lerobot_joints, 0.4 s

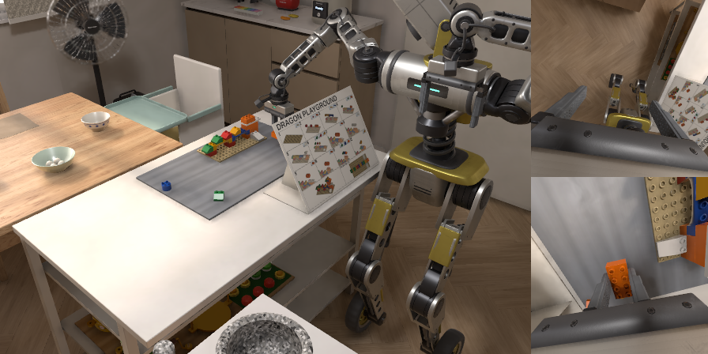R joints 72 133 -113 108 -89 52 -22, 60 -576 78, 0 0 -100, -9 -100 0, 30. L joints 144 42 -103 112 135 -98 69, 308 147 445, 0 0 -100, 0 -100 0, 110. Torso joints 409. Base. Camera 1360 556 924, -63 -58 -52, -67 74 -1
{"right_j1.pos": 71.8, "right_j2.pos": 132.6, "right_j3.pos": -113.0, "right_j4.pos": 108.2, "right_j5.pos": -88.7, "right_j6.pos": 51.8, "right_j7.pos": -22.2, "right_grip.pos": 28, "left_j1.pos": 143.7, "left_j2.pos": 41.7, "left_j3.pos": -102.9, "left_j4.pos": 111.8, "left_j5.pos": 135.3, "left_j6.pos": -98.0, "left_j7.pos": 68.8, "left_grip.pos": 100, "t1.pos": 409.4, "forward.pos": 0.0, "left.pos": 0.0, "turn_left.pos": 0.0}

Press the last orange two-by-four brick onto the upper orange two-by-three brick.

{"right_j1.pos": 73.0, "right_j2.pos": 126.2, "right_j3.pos": -103.4, "right_j4.pos": 86.1, "right_j5.pos": -76.9, "right_j6.pos": 64.2, "right_j7.pos": -42.6, "right_grip.pos": 0, "left_j1.pos": 143.7, "left_j2.pos": 41.7, "left_j3.pos": -102.8, "left_j4.pos": 111.8, "left_j5.pos": 135.3, "left_j6.pos": -98.0, "left_j7.pos": 68.8, "left_grip.pos": 100, "t1.pos": 409.3, "forward.pos": 0.1, "left.pos": 0.0, "turn_left.pos": 0.0}
